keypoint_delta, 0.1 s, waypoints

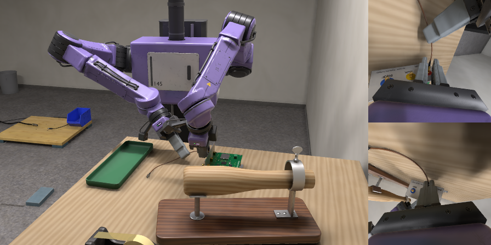R -4 482 1014, 55 64 -53, 31 44 84, 2. L 57 465 994, 14 85 51, 22 -53 82, 15. Camera 511, 0 35 94, 100 1 0

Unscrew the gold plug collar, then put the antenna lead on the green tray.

R500500501498497495502501503 L498505496501496502506489519
